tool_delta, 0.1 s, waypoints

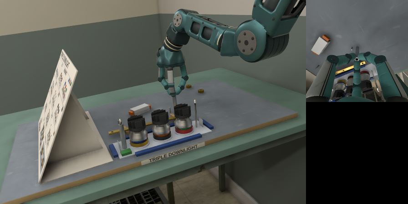R 37 305 868, 0 100 0, 78 0 -63, 8, tips 0 -12 151, 10 6 150, -11 7 150. Base. Camera 1219, -4 36 93, 99 11 0

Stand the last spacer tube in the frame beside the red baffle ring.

R500500481500500499492t500506497i491495495m510494494 B500500500
